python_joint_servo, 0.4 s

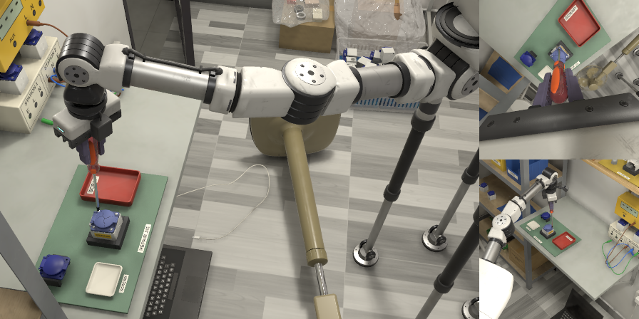R joints -14 102 82 32 -88 -97 -142, 958 -32 257, 13 -1 -99, -83 -55 -10, 22. Torso joints 680. Base. Camera 883 662 1066, -18 -59 -79, -96 29 0
arm.servo_j([-0.245, 1.780, 1.437, 0.564, -1.537, -1.693, -2.483])
arm.gripper.move(0.022)
torso.move(0.680)
base.move(0.000, 0.000, 0.000)

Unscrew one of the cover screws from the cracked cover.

arm.servo_j([-0.251, 1.785, 1.424, 0.570, -1.539, -1.697, -2.479])
arm.gripper.move(0.000)
